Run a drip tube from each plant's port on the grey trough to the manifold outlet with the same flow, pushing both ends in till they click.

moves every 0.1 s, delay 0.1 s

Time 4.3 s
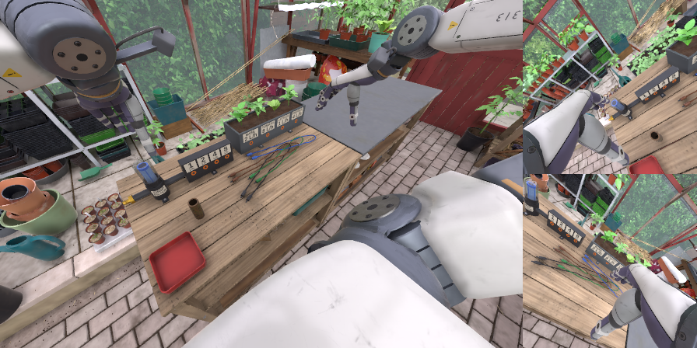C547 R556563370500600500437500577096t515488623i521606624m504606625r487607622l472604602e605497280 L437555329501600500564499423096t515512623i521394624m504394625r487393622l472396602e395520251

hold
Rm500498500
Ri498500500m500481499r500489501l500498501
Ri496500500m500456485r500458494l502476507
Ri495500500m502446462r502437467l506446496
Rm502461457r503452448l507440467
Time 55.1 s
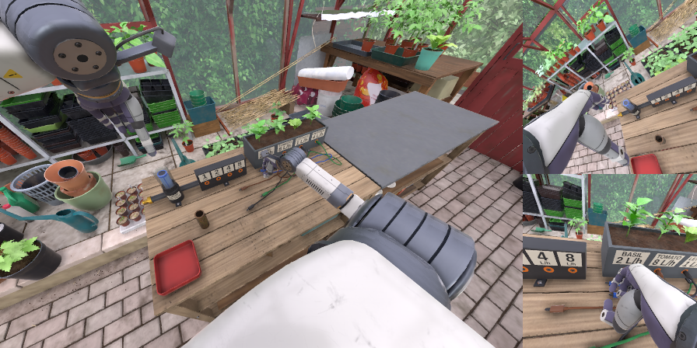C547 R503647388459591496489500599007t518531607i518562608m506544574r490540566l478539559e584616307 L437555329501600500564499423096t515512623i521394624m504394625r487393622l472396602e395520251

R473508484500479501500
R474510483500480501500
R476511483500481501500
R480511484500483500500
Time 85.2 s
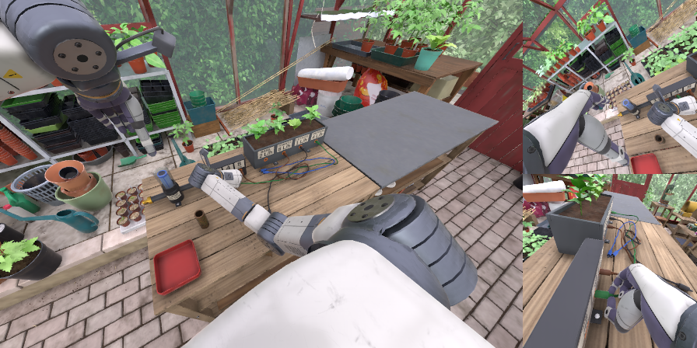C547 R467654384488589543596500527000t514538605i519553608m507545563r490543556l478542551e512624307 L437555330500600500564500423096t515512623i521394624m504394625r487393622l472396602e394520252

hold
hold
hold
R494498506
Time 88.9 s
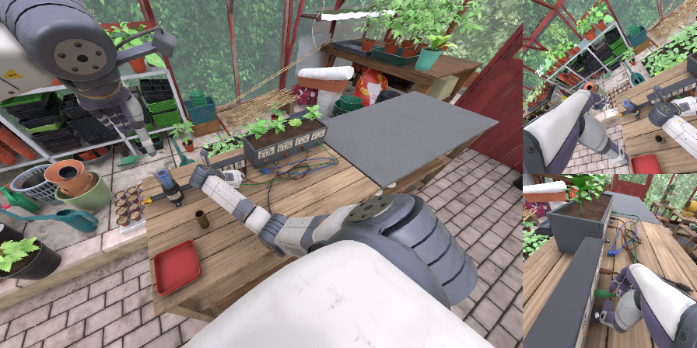C547 R468654383487589543596500529009t518530606i518564608m506544575r490540566l479540559e514625305 L437555329501600500564499423096t515512623i521394624m504394625r487393622l472396602e395520251

R528482484500482500500t500505498i501495498m500500498r500500498l500500498
R537491486499481500500t499498501i499502501m500500502r500500501l500500501
R540495492499481499500e560510493
R540497502499481499500t500497502e559503499
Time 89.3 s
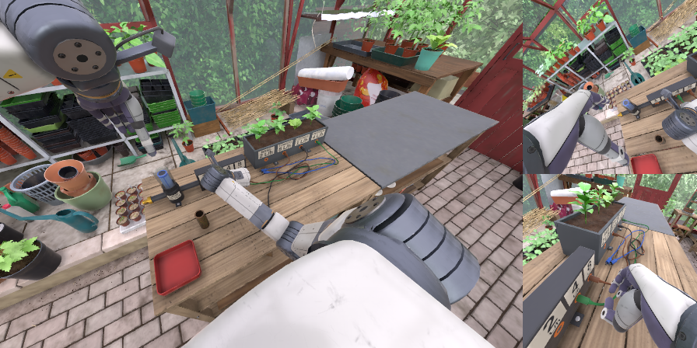C547 R477647378478589539587500549003t518534605i518560606m506543572r490540564l479539558e530630301 L437555329501600500564499423096t515512623i521394624m504394625r487393622l472396602e394520251

R538500512500481499500e557498503
R536501521500481500500e553493505
R536502526500481500500e552489508
R536502528499481500500e549485509
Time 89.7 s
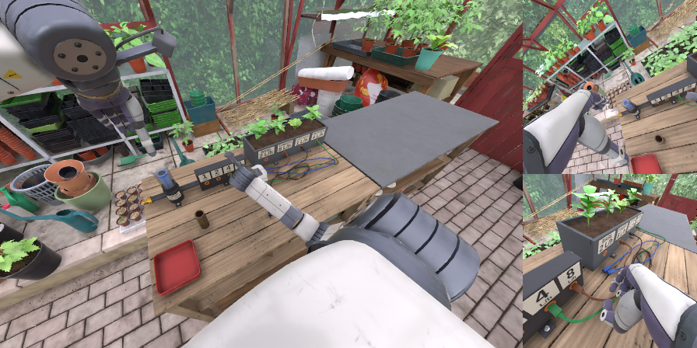C547 R491646381470590532571499570007t518531606i518562608m506544574r490540566l479539560e552630301 L437555329501600500564499423096t515512623i521394624m504394625r487393622l472396602e394520251

R535504528499481500500e547482509
R533507528500482500500e544480508
R531511527500482500500
R528512525500484499500
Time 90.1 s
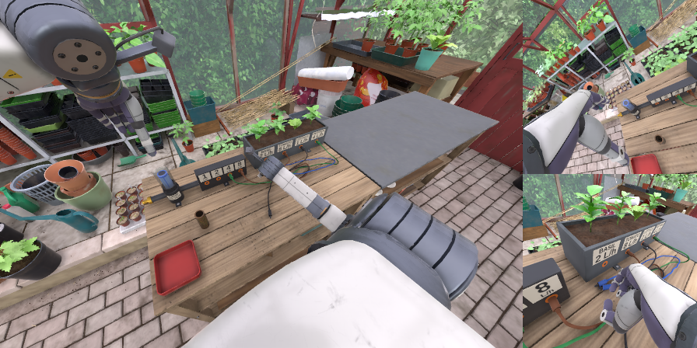C547 R505648391463590522551500586007t518531607i518562608m506544574r490540566l479539560e571624305 L437555329501600500564499423096t515512623i521394624m504394625r487393622l472396602e394520251

R524511521500487500500
R516508514500491500500
R507504506
hold
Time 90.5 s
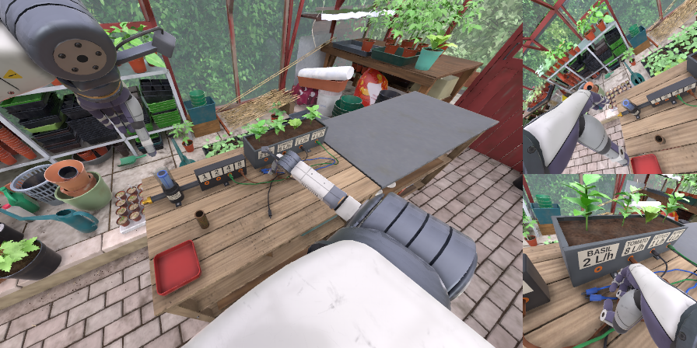C547 R514652399460590514534500594007t518531607i518562608m506544574r490540566l479539560e581617307 L437555329501600500564499423096t515512623i521394624m504394625r487393622l472396602e394520251

hold
hold
R496508503500496498500
R493516506499492497500
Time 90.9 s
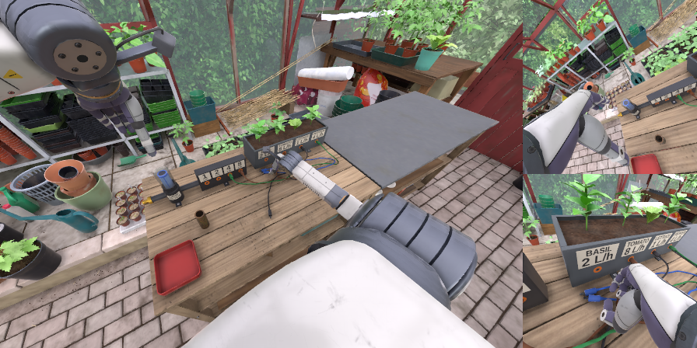C547 R514652399460590514533500594007t518531607i518562608m506544574r490540566l479539560e582617307 L437555329501600500564499423096t515512623i521394624m504394625r487393622l472396602e395520251

R491520508499491496500
R493519506499493497500
R496517503
R499514500
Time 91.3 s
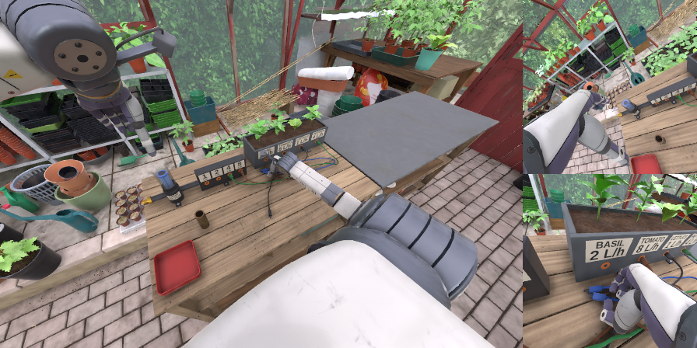C547 R512659402463592509524500597007t518531607i518562608m506544574r490540566l479539560e580616310 L437555329501600500564499423096t515512623i521394624m504394625r487393622l472396602e395520251

R500508500
hold
R500502500
Rt500505500i501495500
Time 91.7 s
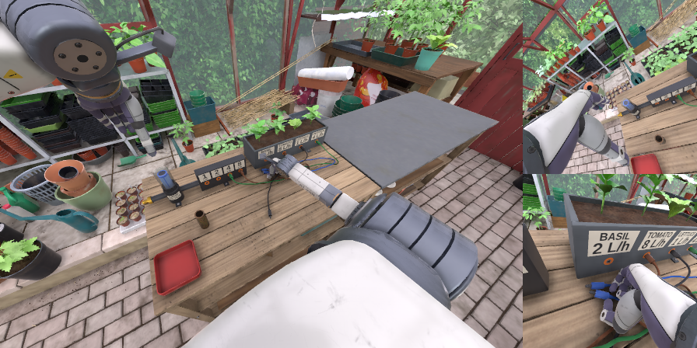C547 R511663402463592509523500597007t518531607i518562608m506544574r490540566l479539560e578617311 L437555329501600500564500423096t515512623i521394624m504394625r487393622l472396602e394520251

hold
Ri501495500
Rt500497500i500495500
Rt500497500i500499500
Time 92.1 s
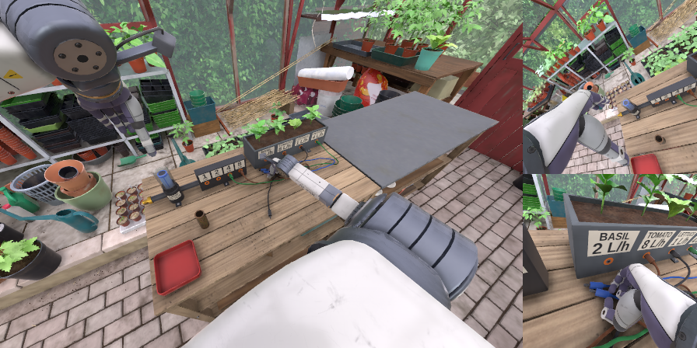C547 R511663402463592509523500597001t518535607i519558608m506544574r490540566l479539560e578617310 L437555329501600500564500423096t515512623i521394624m504394625r487393622l472396602e394520251

Rt500503498i500496498m500500499r500500499l500500499
Rt501509495i502492495m500500497r500500497l501500497
Rt501511494i502490494
Rt501511495i502489494m500500497r500500497l501501497
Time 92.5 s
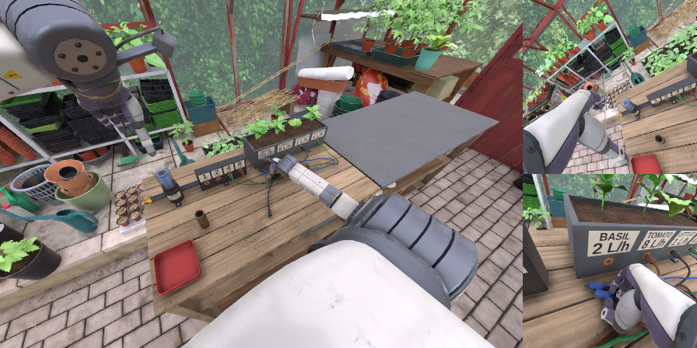C547 R511663402463592509523500597000t518535606i519557608m506544572r490540564l479539558e579617310 L437555329501600500564499423096t515512623i521394624m504394625r487393622l472396602e394520251

Rm500500497r500500497
R499501499500499500500m500500497l500500498
Rm500500497r500500497l500500498
Rt501509496i501491496m500500497l500500498
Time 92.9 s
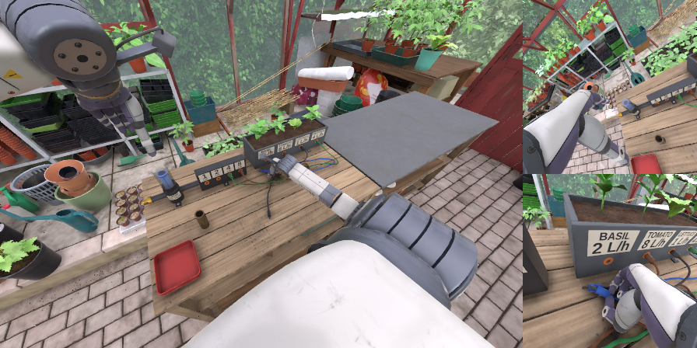C547 R511663402463593509522500598000t517537605i519554606m506544569r490540561l479540555e579617310 L437555329501600500564499423096t515512623i521394624m504394625r487393622l472396602e394520251

hold
Rm500500497r500501497l500501498
R500502500t502510495i502490495m500500497
R500500499
